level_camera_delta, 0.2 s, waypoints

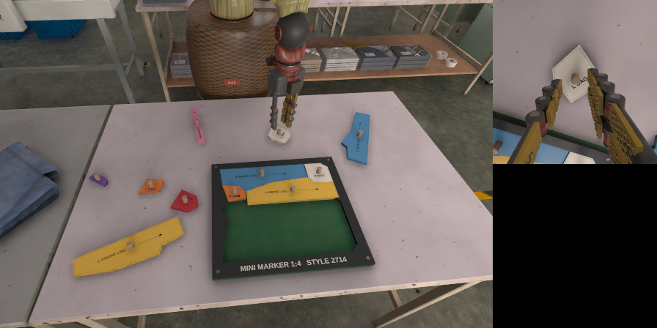R 112 538 646, 0 100 0, 86 0 51, 34. Base. Camera 1401, 1 76 65, 100 -1 0

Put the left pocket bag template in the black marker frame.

R499504500500500500500 B500500500
